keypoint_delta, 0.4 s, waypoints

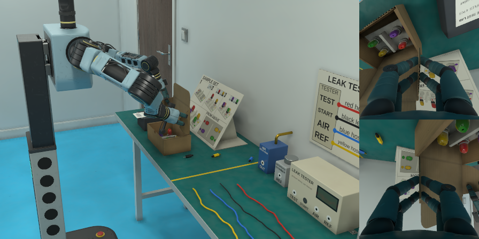R 19 658 1702, 58 47 66, -75 0 66, 0, tips 19 -4 131, 19 8 131, -19 8 130, -19 -5 130. L -69 656 1926, 34 94 0, 1 0 100, 0, tips 19 6 130, 19 -6 130, -19 -7 130, -19 5 130. Base. Camera 831, 0 36 93, 100 -1 0

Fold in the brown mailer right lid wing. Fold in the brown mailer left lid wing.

R472500533533499455541499462t500526482i500464473m500464473r500531476 L503500478492500520502500521t500475484i500533475m500536473r500468475 B500500500
